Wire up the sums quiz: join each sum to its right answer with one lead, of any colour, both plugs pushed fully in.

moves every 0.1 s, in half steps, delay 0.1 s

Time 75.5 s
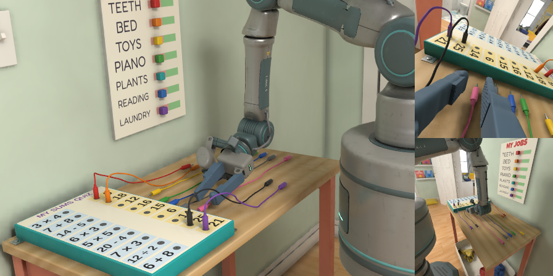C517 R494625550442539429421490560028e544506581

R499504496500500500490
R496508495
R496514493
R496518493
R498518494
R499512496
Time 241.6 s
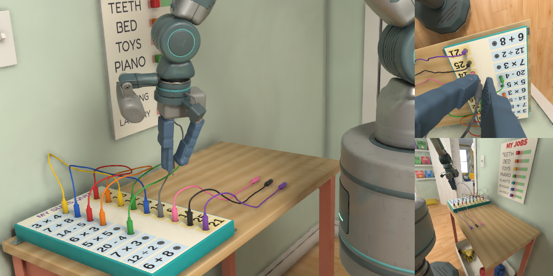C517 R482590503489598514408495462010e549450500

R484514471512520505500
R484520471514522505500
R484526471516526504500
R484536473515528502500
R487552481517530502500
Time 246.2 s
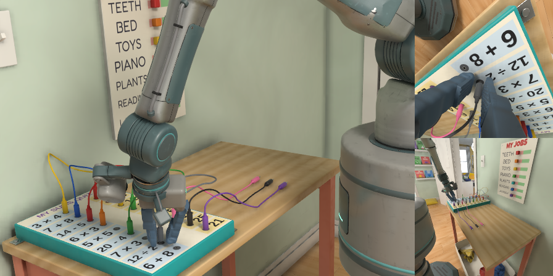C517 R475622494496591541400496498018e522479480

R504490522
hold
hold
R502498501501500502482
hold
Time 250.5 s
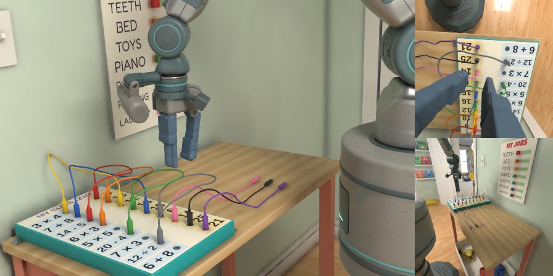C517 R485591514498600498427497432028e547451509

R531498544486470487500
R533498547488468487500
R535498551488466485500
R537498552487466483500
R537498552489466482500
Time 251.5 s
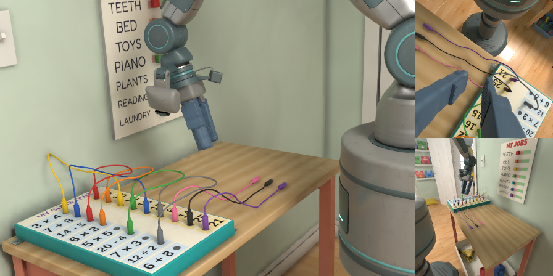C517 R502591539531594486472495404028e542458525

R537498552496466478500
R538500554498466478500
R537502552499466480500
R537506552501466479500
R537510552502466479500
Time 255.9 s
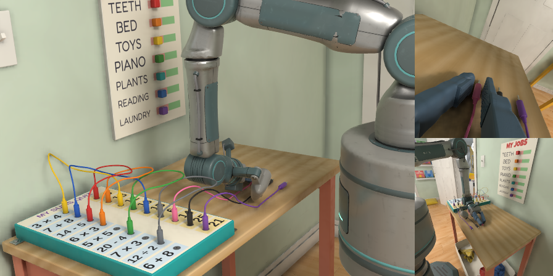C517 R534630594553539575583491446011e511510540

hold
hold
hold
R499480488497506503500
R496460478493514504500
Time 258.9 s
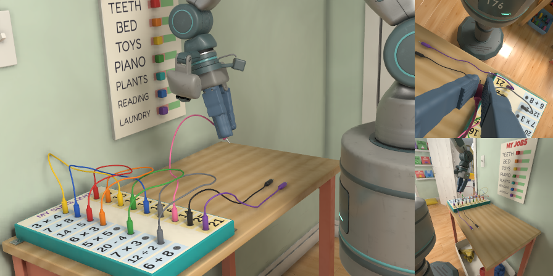C517 R511584535523596483459494409010e553450524

R469500438511536518500
R469502438511534518500
R469502440513534517500
R472504443512532515500
R473506447512530515500
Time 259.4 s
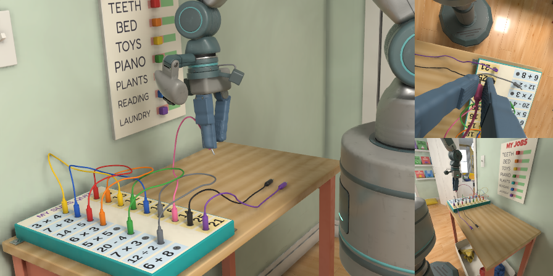C517 R503585519504599489433495426010e558446514

R475506453512528513500
R478506458511524509500
R482504464508522508500
R483504467508520508500
R486504471510520506500
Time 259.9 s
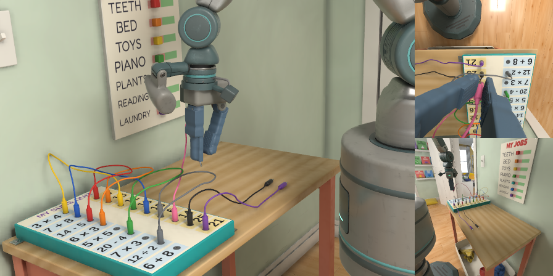C517 R496587508493600499419494442010e557445506

R486504473510518506500
R484504473508518506500
R486502473508518506500
R486504473510518506500
R486506473509516504500
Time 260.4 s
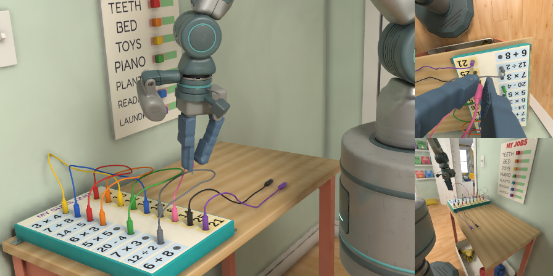C517 R492589500489599509411494455010e555446500

R484508473509518504500
R484510473512520505500
R486514471512522505500
R483518469514524505500
R483526469516526504500
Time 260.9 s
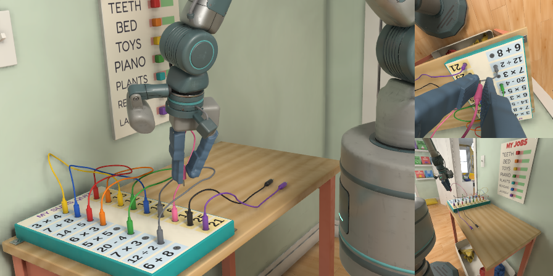C517 R488592493488597521404495471010e550450492

R482536472518528504500
R486552479518530504500
R489566489517530502500
R492574494513522501500
R495570495
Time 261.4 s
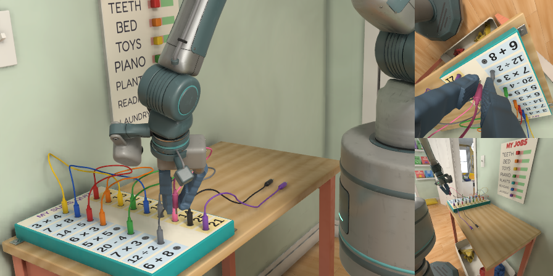C517 R484605487494592538400496495010e537462480

R499556496501502502500
R502538499
R502518501
hold
hold
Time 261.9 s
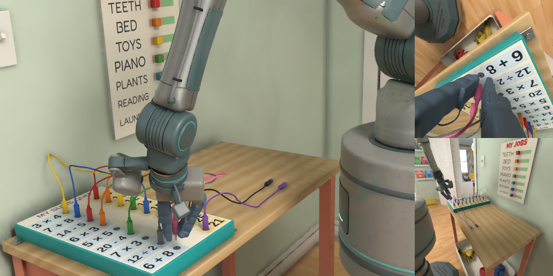C517 R483617486494592540400495497010e528472476

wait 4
R503498503
hold
hold
hold
R501508502
R501518502499500498500
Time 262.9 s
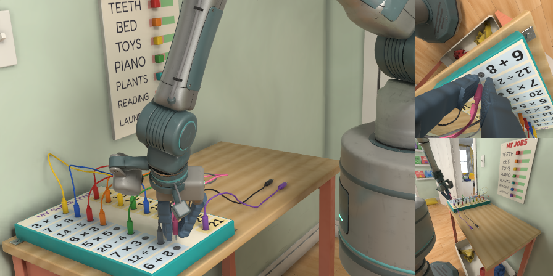C517 R483617486494592539400495497010e528473476

R501520502
R501512502
R502510501
R502512501
R502508501
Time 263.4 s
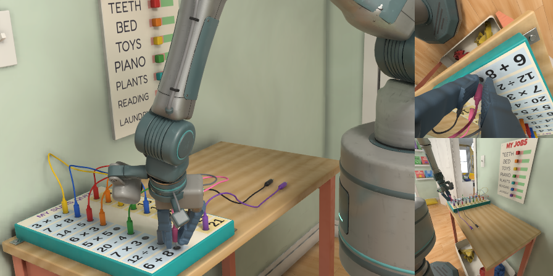C517 R483621487495592539400496497010e526476476

hold
hold
R500506500
R500510500
R500510500
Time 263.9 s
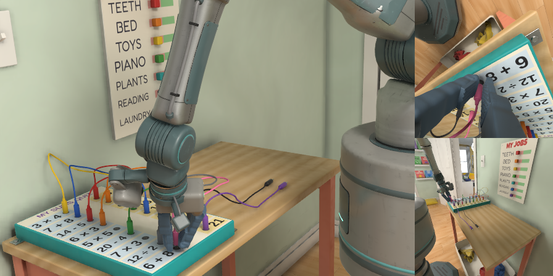C517 R483623487496592540400496497010e525477475

hold
R500500500
R500498500498500501510
R500498500498500501507
hold
hold
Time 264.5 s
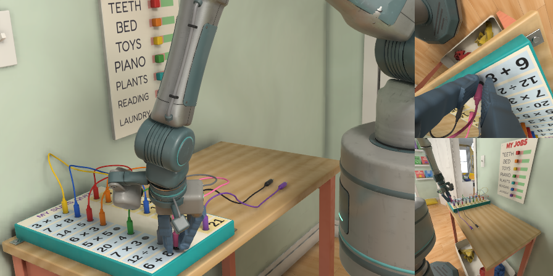C517 R483623487496592540400497498014e524477475

R504494505500500500500
R503486520507500496500
R501480535512500492500
R500484531511500495500
R503490520
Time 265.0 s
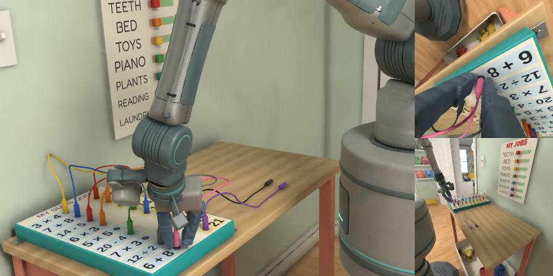C517 R483621490498590543400499497017e524477476

R505494509
hold
hold
R502498501500500500483
hold
hold
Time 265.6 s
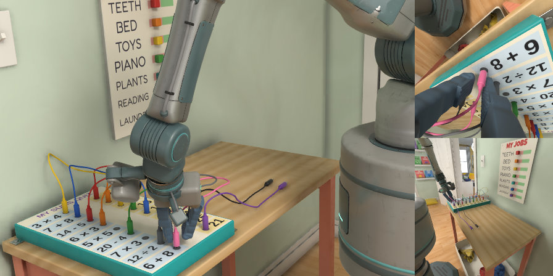C517 R483620492499589545400500497017e524477477

hold
hold
hold
R502502499
R502510499
R502518499
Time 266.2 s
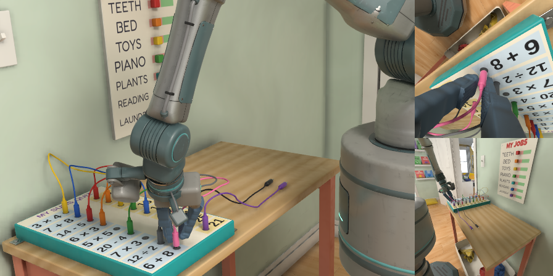C517 R483621492499589546400500497011e524477477

R502524501
R502524501
hold
hold
R502510499
R500504500500502500510
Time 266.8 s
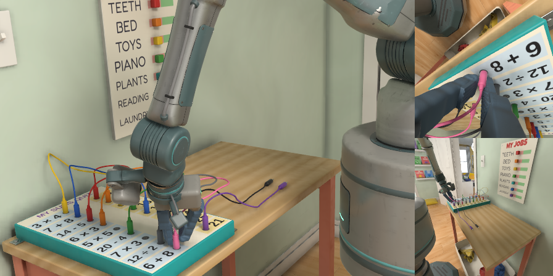C517 R483622492499589545400500497011e523478477

R500502500500500500507
R500502500499500502500
hold
R504490501
R502470499
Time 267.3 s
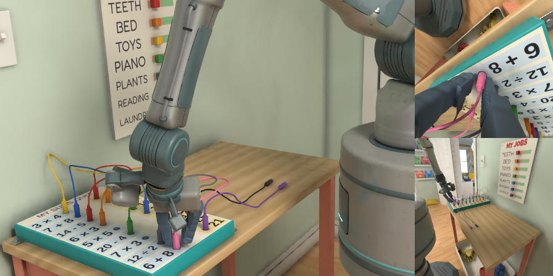C517 R482623492499589545400500497018e523478477

R499446498498496499500
R497426497492486500500
R499420496484476500500
R501424498479470499500
R502434501479468498500
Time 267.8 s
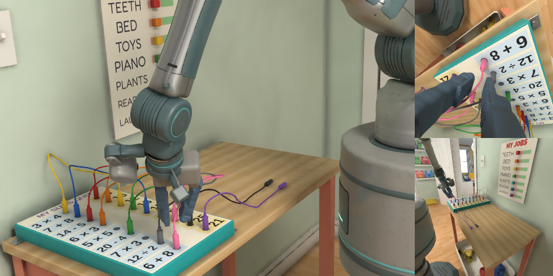C517 R482607491494592538401499486018e535463483

R506446507482470496500
R509454512482474496510
R513460517484476496500
R516466522486476495500
R519474526488478493500
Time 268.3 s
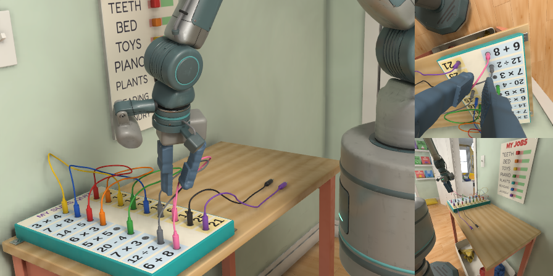C517 R484595494489597521408498462028e545453492

R520482528488480493500
R520486528488480495500
R522490527488480495500
R522492529488482495500
R521496530490482492500
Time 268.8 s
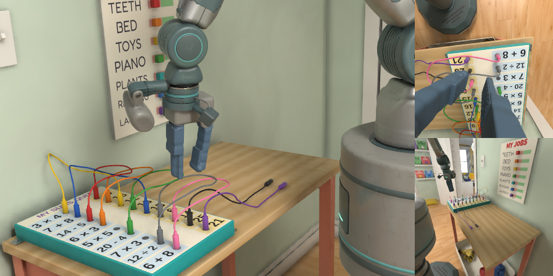C517 R488591500492599510415498447028e550450499

R521496532490480492500
R521496532490478492500
R525498532490478492500
R526498534489476491500
R527498538487474489500
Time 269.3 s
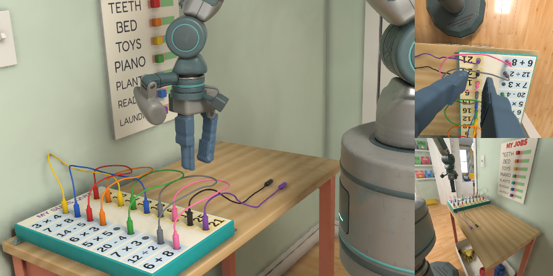C517 R493591508497600499425497434028e551449506

R531498544486472487500
R534498549488468485500
R537498552488466485500
R537498552487466483500
R539498554488466480500
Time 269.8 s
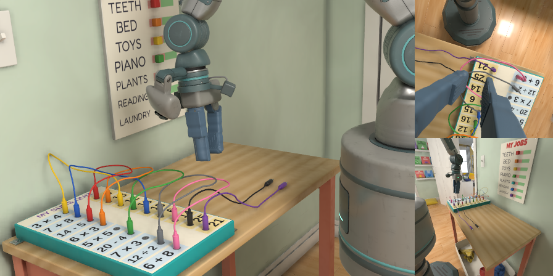C517 R501591519511599488445496417028e550450515

R538498554490464480500
R539498554492464479500
R539496554492466479500
R538498554494466479500
R538498554496466478500
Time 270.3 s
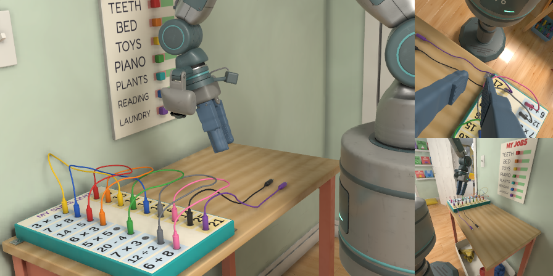C517 R510591533532594485472495404028e545454524

R537500552498466478500
R538502554498466478500
R538506554498464478500
R536510555501464479500
R535514553502466479500
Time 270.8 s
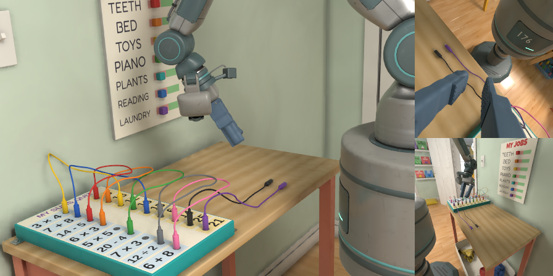C517 R520591548552585495501493400028e540460529

R535518551504466478500
R534522549504464478500
R532528547507464479500
R529532546507464479500
R527536545509466479500
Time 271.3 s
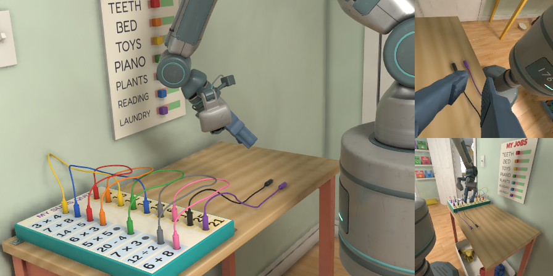C517 R528597561566573515530493405028e533468532

R526538543509466481500
R526540543511464480500
R526540541512464482500
R525540539512464482500
R525540539514464484500
